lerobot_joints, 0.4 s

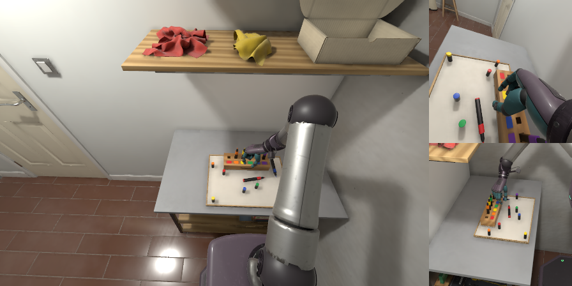R joints 13 54 -5 90 -125 -55 64, 529 -9 121, -19 9 -98, 44 90 0, 15, tips 15 26 124, 15 68 126, 6 44 74, -10 40 66, -22 39 60. Torso joints 786. Base. Camera 21 156 868, 65 2 -76, 3 -100 0
{"j1.pos": 12.9, "j2.pos": 54.4, "j3.pos": -4.7, "j4.pos": 89.9, "j5.pos": -125.3, "j6.pos": -55.5, "j7.pos": 64.2, "grip.pos": 16, "thumb_x.pos": 14.9, "thumb_y.pos": 25.9, "thumb_z.pos": 124.5, "index_x.pos": 15.1, "index_y.pos": 68.1, "index_z.pos": 125.8, "middle_x.pos": 6.5, "middle_y.pos": 43.8, "middle_z.pos": 73.8, "ring_x.pos": -9.8, "ring_y.pos": 39.9, "ring_z.pos": 66.1, "little_x.pos": -21.5, "little_y.pos": 38.9, "little_z.pos": 59.8, "t1.pos": 785.5, "forward.pos": 0.0, "left.pos": 0.0, "turn_left.pos": 0.0}

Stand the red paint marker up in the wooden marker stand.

{"j1.pos": 21.7, "j2.pos": 56.0, "j3.pos": -3.8, "j4.pos": 96.5, "j5.pos": -111.7, "j6.pos": -51.2, "j7.pos": 73.4, "grip.pos": 16, "thumb_x.pos": 15.0, "thumb_y.pos": 26.3, "thumb_z.pos": 124.5, "index_x.pos": 15.0, "index_y.pos": 68.0, "index_z.pos": 125.8, "middle_x.pos": 6.4, "middle_y.pos": 43.8, "middle_z.pos": 73.9, "ring_x.pos": -9.9, "ring_y.pos": 39.9, "ring_z.pos": 66.1, "little_x.pos": -21.1, "little_y.pos": 39.5, "little_z.pos": 59.6, "t1.pos": 785.3, "forward.pos": -0.1, "left.pos": 0.0, "turn_left.pos": 0.0}
